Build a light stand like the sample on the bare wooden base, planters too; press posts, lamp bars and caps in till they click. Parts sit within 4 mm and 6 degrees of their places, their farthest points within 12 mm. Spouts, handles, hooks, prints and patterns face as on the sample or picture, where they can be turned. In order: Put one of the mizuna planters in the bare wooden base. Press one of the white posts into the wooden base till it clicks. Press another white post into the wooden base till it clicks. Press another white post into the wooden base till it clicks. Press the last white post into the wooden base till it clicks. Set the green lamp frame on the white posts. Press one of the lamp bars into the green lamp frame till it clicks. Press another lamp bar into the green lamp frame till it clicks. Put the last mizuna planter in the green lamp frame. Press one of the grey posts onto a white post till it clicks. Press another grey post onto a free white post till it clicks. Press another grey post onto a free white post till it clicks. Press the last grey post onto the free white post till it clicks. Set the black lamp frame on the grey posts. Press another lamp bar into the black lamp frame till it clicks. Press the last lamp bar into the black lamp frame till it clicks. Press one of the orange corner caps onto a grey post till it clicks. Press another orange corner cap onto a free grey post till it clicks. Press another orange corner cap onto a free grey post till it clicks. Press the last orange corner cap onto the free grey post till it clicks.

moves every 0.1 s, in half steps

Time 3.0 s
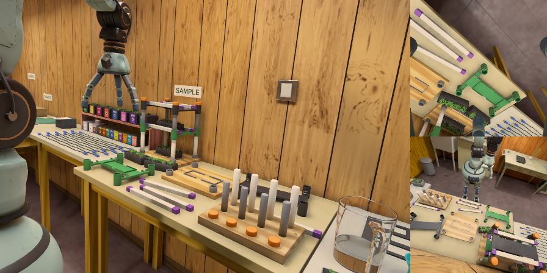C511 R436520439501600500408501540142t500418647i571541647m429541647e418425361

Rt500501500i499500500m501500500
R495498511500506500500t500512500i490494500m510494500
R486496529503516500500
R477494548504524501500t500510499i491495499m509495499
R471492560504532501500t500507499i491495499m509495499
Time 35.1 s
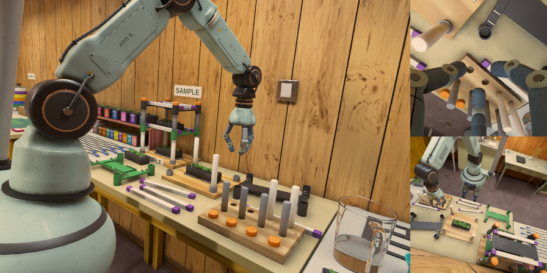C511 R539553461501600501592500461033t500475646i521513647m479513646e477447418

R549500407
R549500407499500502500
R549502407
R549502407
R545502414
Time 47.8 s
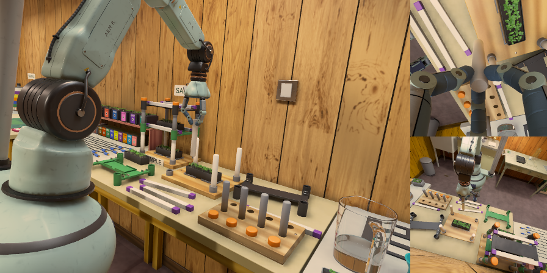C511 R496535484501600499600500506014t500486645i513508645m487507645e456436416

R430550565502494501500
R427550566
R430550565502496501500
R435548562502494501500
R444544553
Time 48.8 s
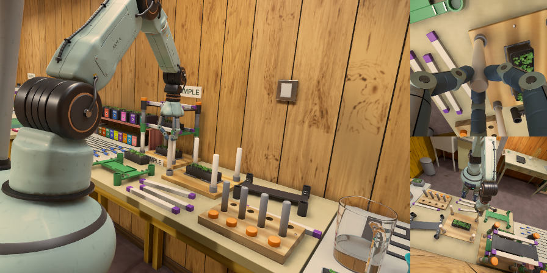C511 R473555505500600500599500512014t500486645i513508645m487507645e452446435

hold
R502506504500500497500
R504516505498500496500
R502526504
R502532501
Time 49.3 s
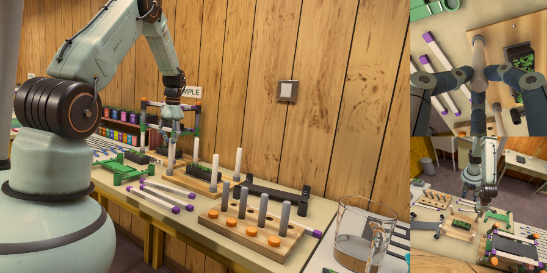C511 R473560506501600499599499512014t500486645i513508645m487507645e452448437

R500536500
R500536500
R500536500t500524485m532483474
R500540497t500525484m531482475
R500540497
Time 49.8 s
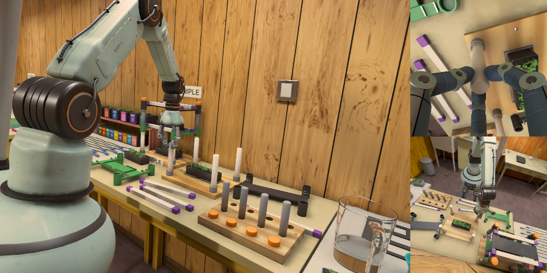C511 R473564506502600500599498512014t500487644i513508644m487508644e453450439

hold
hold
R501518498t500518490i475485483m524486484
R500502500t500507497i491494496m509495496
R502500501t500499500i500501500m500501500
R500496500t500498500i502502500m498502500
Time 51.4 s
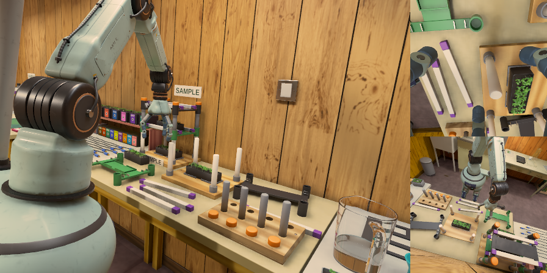C511 R458556509502600499594499533103t500440646i551530646m448530647e446447437

R432546515502472501500
R429552515500470503500
R428554517499470502500
R425554517500470500500
R427554516502472501500
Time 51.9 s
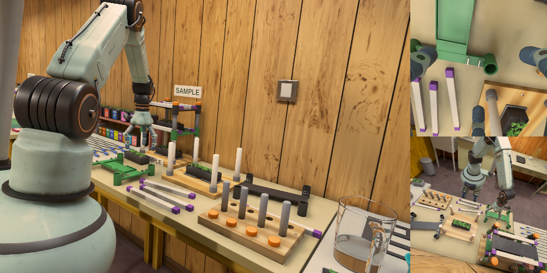C511 R439570513501600499582499558103t500440646i551530646m448530647e439453446

R428554514502472501500
R432552515502472501500
R435550514502472501500
R447540511500478503500
R462528507500484503500
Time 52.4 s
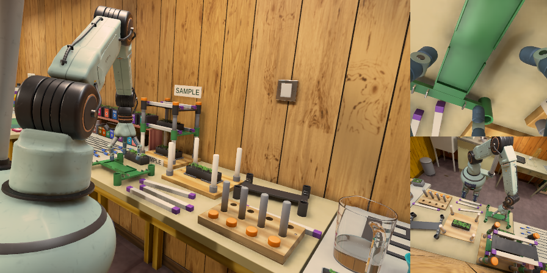C511 R421583517501600499565500576103t500440646i551530646m448530647e430462453

R481514506
hold
hold
hold
R501520498
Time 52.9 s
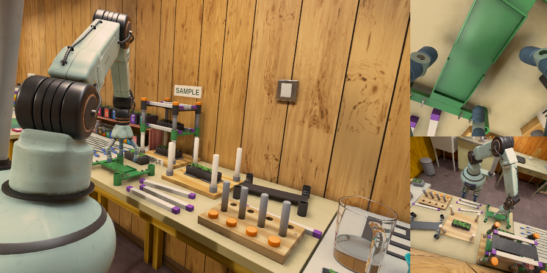C511 R418585518500600500562500578103t500440646i551530646m448530647e429464454

R501538498
R500544500
R500540500
R498524499
hold
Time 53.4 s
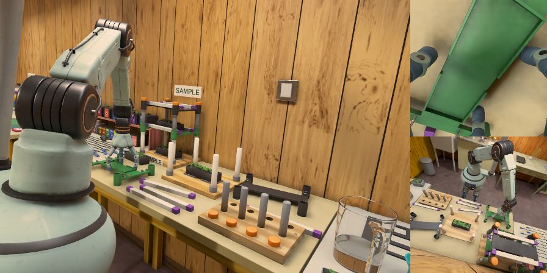C511 R418595517500600500562500578103t500440646i551530646m448530647e428469458

R500500500
hold
Rt500515500i492496500m508496500
Rt500516500
hold
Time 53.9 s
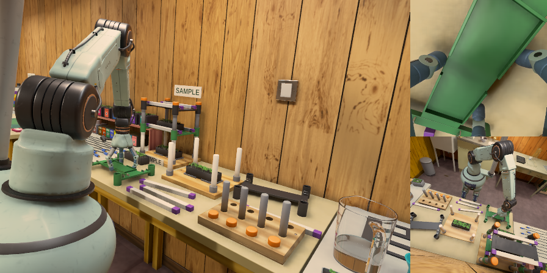C511 R418595517500600500562500578086t500452647i545526646m454527647e428469458

Rt500509500m503498500
Rt500514499i498498501m504496500
Rt500518497i497496500m506494499
Rt500519496i496494500m507491499
Rt500519495i495491500m508488499
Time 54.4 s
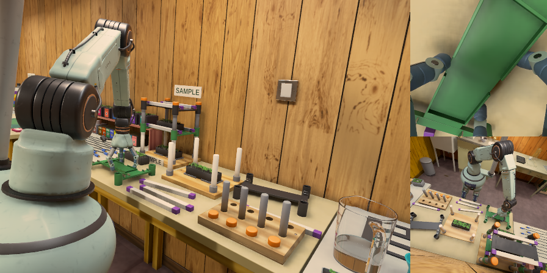C511 R418595517500600500562500578084t500457647i545528647m455529646e428469458

Ri494488499m508484498
Ri494485499m509481498
hold
hold
R504472495
R509444487
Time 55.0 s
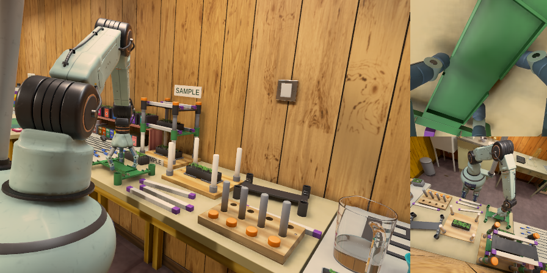C511 R419593517500600500562500578083t500455647i544526647m455526646e429468457

R519418477
R528402468
R532396464
R533398465
R536400464
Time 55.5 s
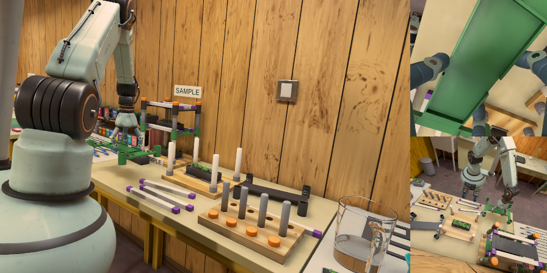C511 R426568509500600500562500578083t500455647i544526647m455526646e434450442

R540402462
R553424455
R571450448498500499500
R586470447
R594484450
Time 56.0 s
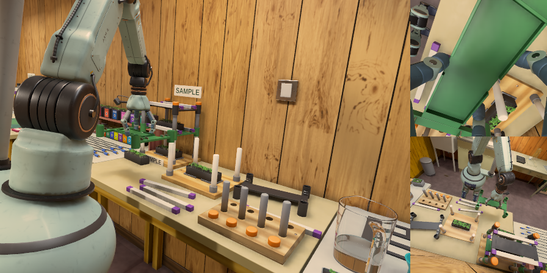C511 R443551496500600500562500578083t500455647i544526647m455526646e441437425

R600490459
R604490470
R606490484
R610488496
R610490509
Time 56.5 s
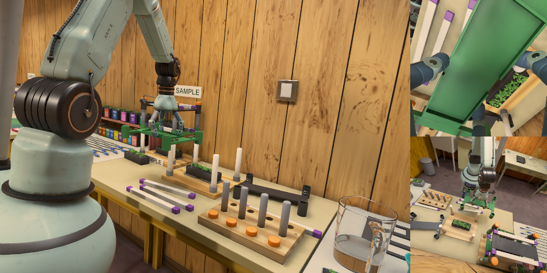C511 R471548489500600500562500578083t500455647i544526647m455526646e449437421

R607490519
R604490531
R602488540
R594490544
R583494546501500498500
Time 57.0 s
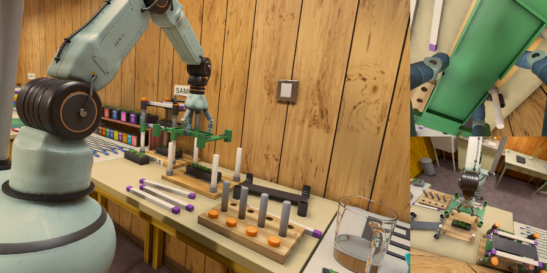C511 R499546498500600499562501578083t500455647i544526647m455526646e461446430

R565500540
R546508531
R531522522
R518532513
R508522506
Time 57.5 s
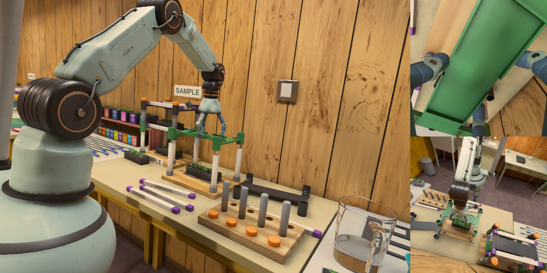C511 R511550506500600500562500578083t500455647i544526647m455526646e468456437

hold
hold
R498498499
hold
R498504499
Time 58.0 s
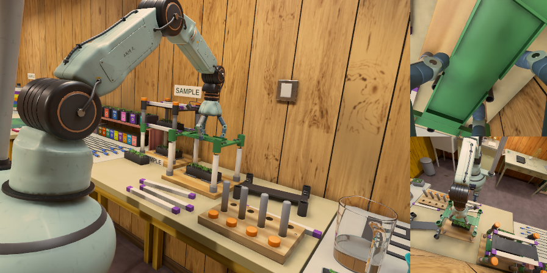C511 R511552506500600500562500578083t500455647i544526647m455526646e468456438

R497510498499498502500
R496516499
R498520499
R500522500
R500520500
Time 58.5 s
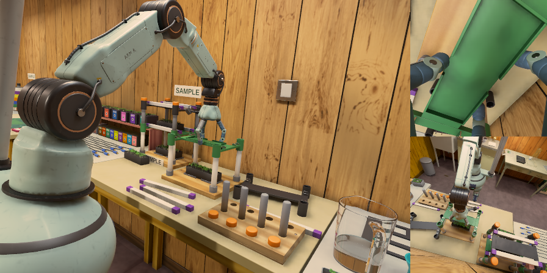C511 R511557506500600500561501579083t500455647i544526647m455526646e469458439

R500516500
R500510500
R500504500
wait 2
R500502500t500501500i500499500m500499500
R500500500t500501500i500500501m500500501
Rt500498500i502501500m498501500
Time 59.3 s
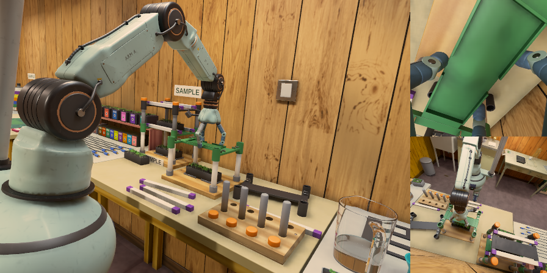C511 R511559506500600500561501579086t500453647i545527647m454528647e470459440

Rt500497500i504501500m497501500
Rt500487500i510504500m491504500
R500498500t500486499i512505499m489505499
R500488500t500491499i506503499m494503499
R500476500t500498500i499499500m501499500
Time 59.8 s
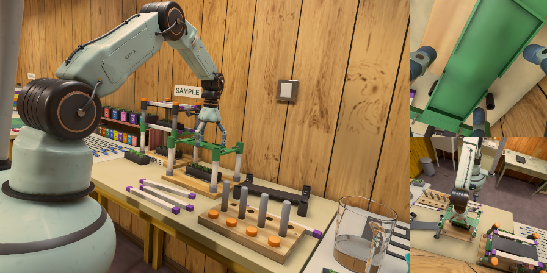C511 R511558506500600500561500579109t500439646i555532647m445532646e470459439

R498474499i497498500
R498478499
R500488500
hold
hold
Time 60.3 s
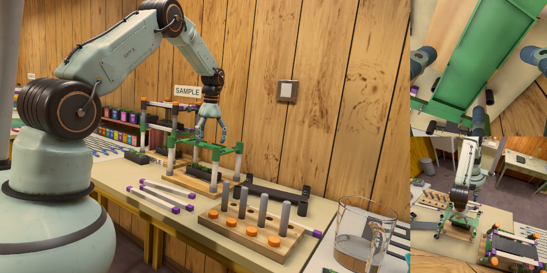C511 R511554506500600500561501579105t500440647i552530647m448530647e469457438

R495478494t500504500i495497500m505497500
R489458485t500510500i490494500m510494500
R479460475t500510500i490494500m510494500
R474476468t500508500i490494500m510494500
R470492466t500505500i490494500m510494500
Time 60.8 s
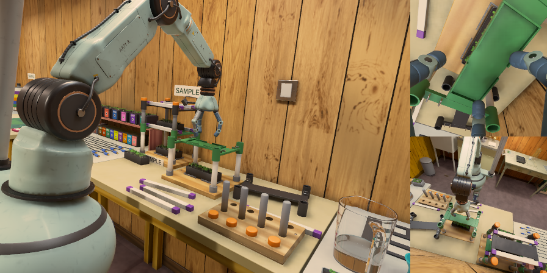C511 R506546500500600500561500579078t500451647i540523647m460523647e465450433

R468508462t500504500i489494500m510494500
R459526450500498500500t500511500i489494500m511494500
R449542438t500512500i489494500m511494500
R444552431t500512500i494497500m506496500
R444556431t500512500i495497500m505497500
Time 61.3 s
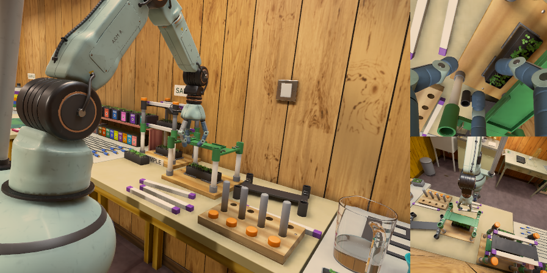C511 R493556484500600500561500580047t500466647i526515647m474515647e459442425

R445560433t500504499i494497498m506497498
R445562433t500512496i482490493m518490493
R445562433t500505498i495497498m505497498
R444562434500500500500t500511497i491494496m510494496
R444562434t500497503i509505504m491505504
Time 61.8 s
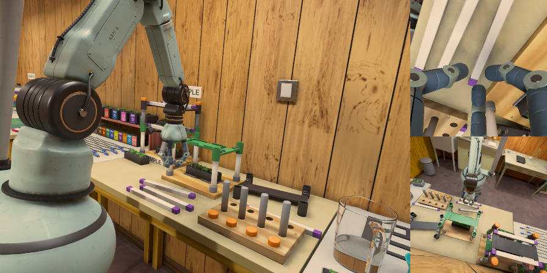C511 R478574466500600500561499580019t500479644i514508642m486508643e456439422

R445562433498498499500t500495503
R448560435
R453558443
R467550461
R481540479
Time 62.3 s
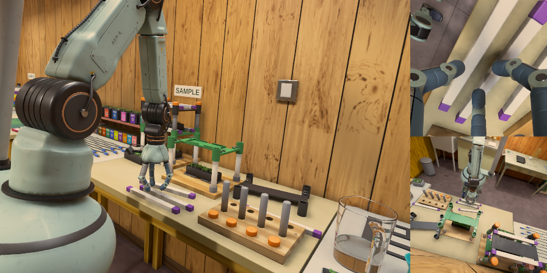C511 R466589452501600500560500580038t500473647i523513647m477513647e457442427

R493524490
hold
hold
hold
R500514503
R500528503
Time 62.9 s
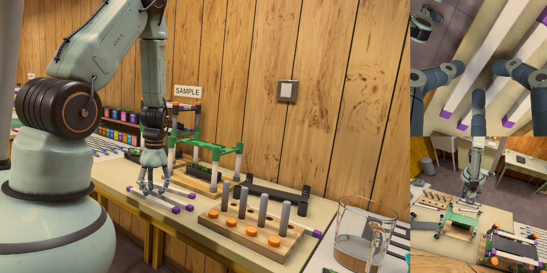C511 R466592451501600500560500580038t500473647i523513647m477514647e458445431

R500530503500500503500
R500526500
R501516498
hold
hold
hold
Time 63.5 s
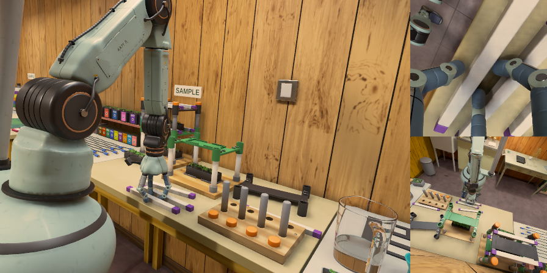C511 R466597451499600500560500580038t500473647i523513647m477514647e460449435

Rt500508500i495497500m505497500
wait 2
Rt500504499m503498499
Rt500505498i496498499m505497498
Rt500506498i495497499m506496498
Rt500507497i494496498m507495498
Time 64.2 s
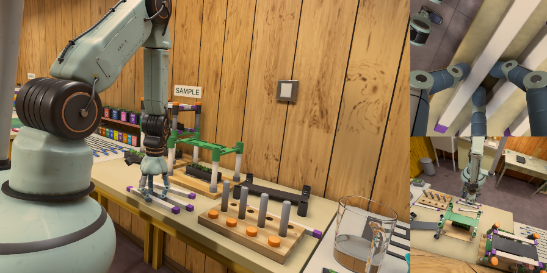C511 R466597451499600500560500580027t500480647i519512647m481512647e460449435

Rt500508497i493495497m508494497
Rt500508496i493494496m508493496
Ri493493496m508492496
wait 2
R504476505
R509450512
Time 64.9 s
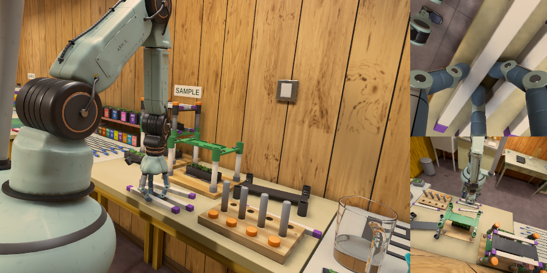C511 R466595452499600500560500580025t500480647i518510647m482510647e460448433

R522432528
R534426542
R542422551
R545420553
R546420556
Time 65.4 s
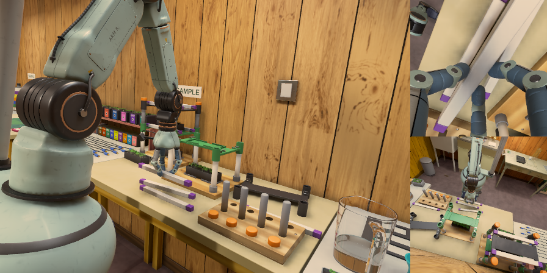C511 R475575463499600500560500580025t500480647i518510647m482510647e456439421

R546418556
R544418555500502500500
R544420555
R547426557
R553434563
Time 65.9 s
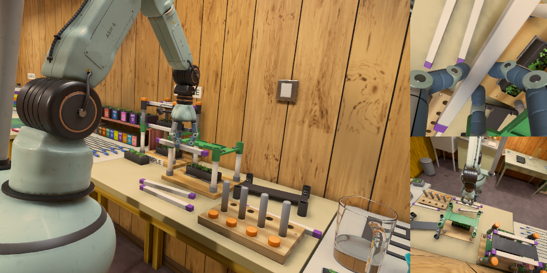C511 R488553478499600500561501579025t500480647i518510647m482510647e455437418

R560454571
R564476579
R566490583
R569492582501502498500
R565494577
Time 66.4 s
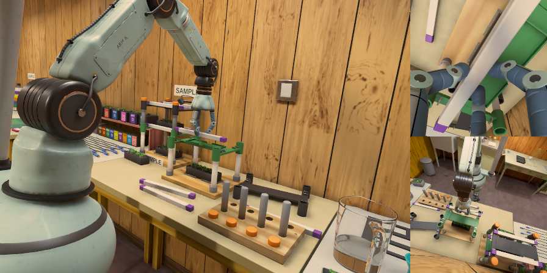C511 R505546499499600499561501579025t500480647i518510647m482510647e464448431

R560496574
R548502560
R535512543
R522524528
R514532518
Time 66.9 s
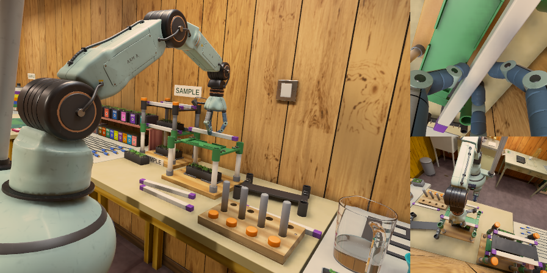C511 R516548513499600499562501579025t500480647i518510647m482510647e472464443

R508522509
hold
R500500500
hold
hold
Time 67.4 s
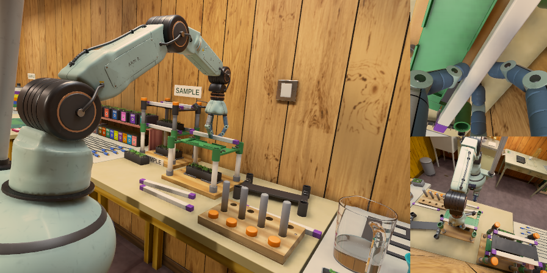C511 R518551514500600500562500579025t500480647i518510647m482510647e473466444

R499506502
R499514502500500497500
R498518499
R498518499
R500516500
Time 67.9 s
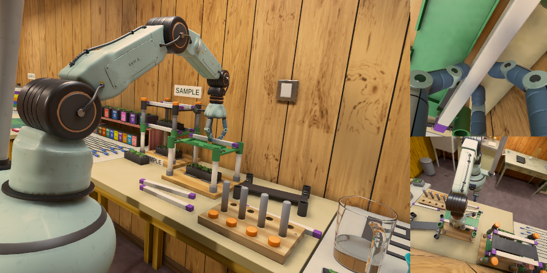C511 R517555515501600500561500579025t500480647i518510647m482510647e473467444

R500512500
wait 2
R500502500t500501500i500500501m500501500
R500500500t500500501i500499500m500499500
Rt500498500i502501500m498501500
R500498500t500496499i503502499m497501499
R498482499t500494499i505503499m495503499
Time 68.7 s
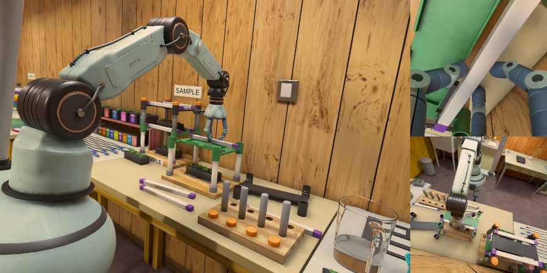C511 R517555515501600500561500579031t500476647i520512646m480512647e473467445

R496468495502502501500i505502500m495502500
R486474485t500498500i502501500m497501500
R479494477m499500500
R485514484499500502500
R496528495
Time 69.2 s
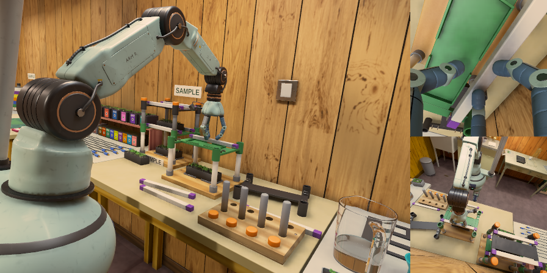C511 R514552511500600501562499578038t500473646i523513646m476513646e471461441

R500536500
R498544499
R498544499i499501502m500501502
Ri499502503m501502503
Rm501502504
Ri499503504m501503505
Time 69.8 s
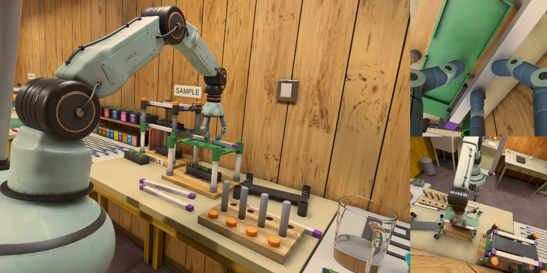C511 R514553511502600502562497578038t500473646i524512644m476512644e471461441

R498540496t500497500i502505504m498505505
R497522498i503506504m497506505
R500500497i503506504m496507505
R504478495i504506503m495506504
R510460490499504502500m494505503
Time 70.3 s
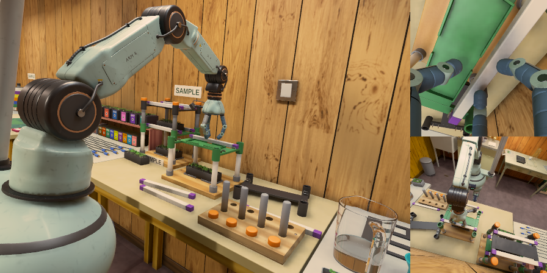C511 R515550510500600500562500578048t500470646i527518649m473518649e470461440

R518456476500510500500i501499499m499499499
R526466465500514500500i499497498m501497497
R531486458499516502500i499497498
R534500453499516502500
R543514438500522500500
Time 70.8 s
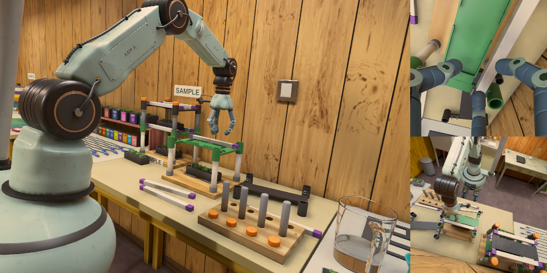C511 R523545500500600500573500569045t500470646i526515647m474516647e472455434

R553522425500528500500
R559528417500530500500
R561532416500530500500
R559536419500530500500
R556544420498530499500
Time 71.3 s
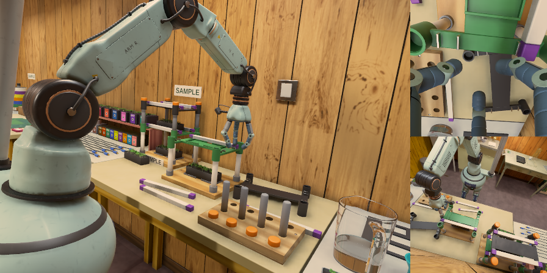C511 R538553477500600501589500545045t500470646i526515647m474516647e479453426

R555552421498530499500
R554556423500528500500
R553556425500528500500
R554558423498528499500
R554556426498528499500
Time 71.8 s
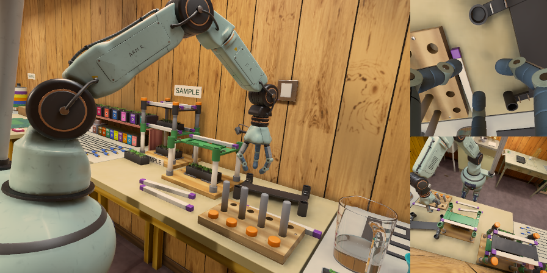C511 R553568456500600500598500520045t500470646i526515647m474516647e489458420

R553556427500526500500
R553558425500528500500
R553556425498528499500
R548552431498524499500
R544550440500522500500
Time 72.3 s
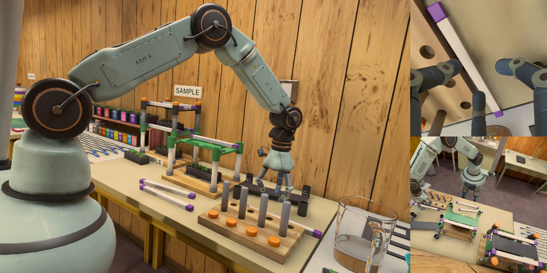C511 R567583437500600500600501495045t500470646i526515647m474516647e501467414

R531546458500516500500
R517540477498508499500
R506524492
hold
R500500500501500498500
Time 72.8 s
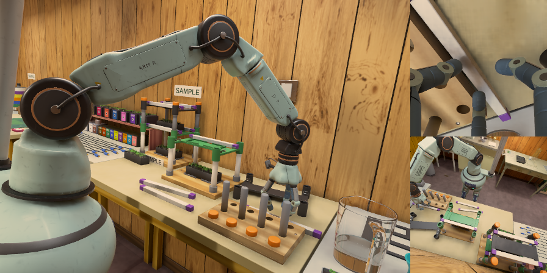C511 R571590432500600500599500489045t500470646i526515647m474516647e506473412

hold
hold
R501508498
R503516500499500502500
R503520500
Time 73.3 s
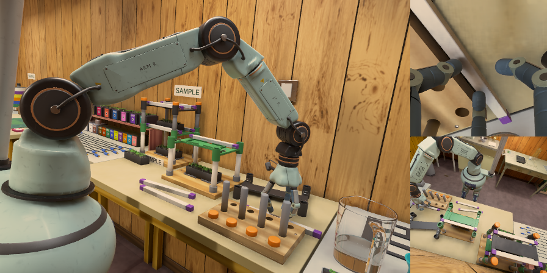C511 R571592432499600500599501489045t500470646i526515647m474516647e507474412

R500518500
R500510500
hold
R499504504m499500501
R498504509
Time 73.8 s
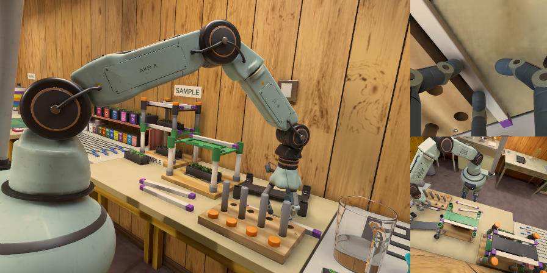C511 R571594432500600500599500489045t500470646i526515647m474515646e507476412

R496504519
R495504531m499500501
R493504537
R493504537
R493504537
